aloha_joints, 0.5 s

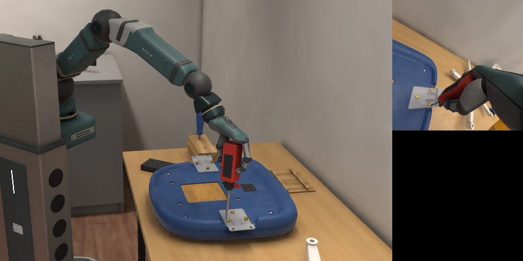R joints 95 41 75 26 -15, 0 -701 226, -16 -2 -99, 11 -99 0, 35, tips 22 21 124, 21 71 125, 3 70 125. Torso joints 560. Base. Camera -1140 -1266 787, 81 48 -34, 52 -85 3
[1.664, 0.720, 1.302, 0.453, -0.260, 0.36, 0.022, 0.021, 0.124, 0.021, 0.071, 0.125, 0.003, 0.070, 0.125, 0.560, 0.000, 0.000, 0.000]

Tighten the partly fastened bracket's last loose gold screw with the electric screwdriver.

[1.656, 0.824, 1.085, 0.562, -0.007, 0.21, 0.019, 0.058, 0.110, 0.020, 0.044, 0.116, 0.004, 0.058, 0.120, 0.560, 0.000, 0.000, 0.000]
